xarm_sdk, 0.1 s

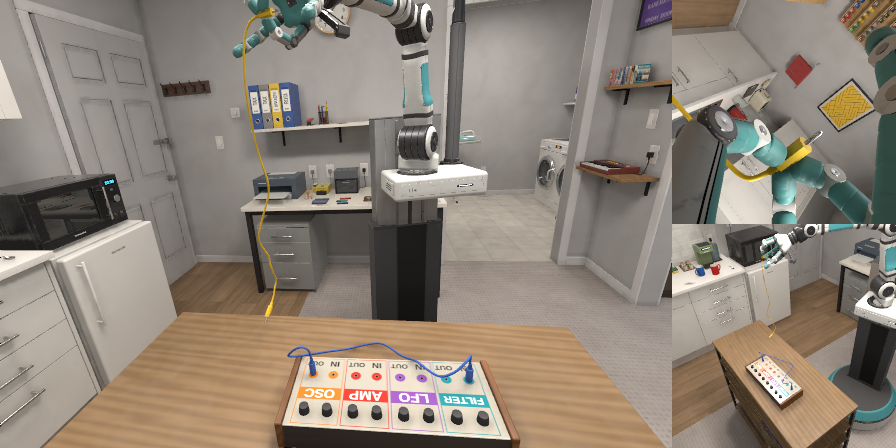R 573 -446 664, 69 -60 -41, 21 -37 91, 7, tips 0 -11 132, 89 -29 145, 7 9 132, -7 10 132, -89 -29 145. Base. Camera 1172 -397 505, -94 7 -33, 10 99 -7
arm.set_servo_cartesian([573.4, -446.1, 664.4, 114.1, -7.1, 45.8])
arm.set_gripper_position(38)
arm.move_thumb(0.0, -10.9, 131.6)
arm.move_index(89.5, -28.8, 145.1)
arm.move_middle(7.1, 9.5, 131.9)
arm.move_ring(-6.9, 9.5, 132.0)
arm.move_little(-88.9, -28.9, 144.8)
base.move(0.0, 0.0, 0.0)

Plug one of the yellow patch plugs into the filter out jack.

arm.set_servo_cartesian([552.4, -468.1, 662.6, 114.2, -7.1, 42.8])
arm.set_gripper_position(0)
arm.move_thumb(0.0, 2.8, 120.4)
arm.move_index(90.2, -29.1, 144.9)
arm.move_middle(-1.9, -1.5, 120.9)
arm.move_ring(0.1, -2.5, 122.0)
arm.move_little(-89.6, -29.1, 145.0)
